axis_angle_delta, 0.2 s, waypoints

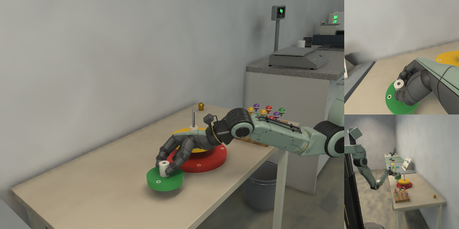R 419 641 90, 5 76 -65, 100 -7 0, 24, tips 19 34 149, 30 76 150, 8 78 150, -13 49 72. Camera -224 1068 547, 76 -55 -35, -60 -80 -6

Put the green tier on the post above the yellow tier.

position: 1.8 -3.0 4.0; rotation: -0.01 0.00 -1.00 2.5; gripper: 0.9; thumb: 0.2 2.1 -0.6; index: -0.2 -1.2 -0.3; middle: 0.0 -1.0 -0.4; ring: 0.0 0.1 -0.3
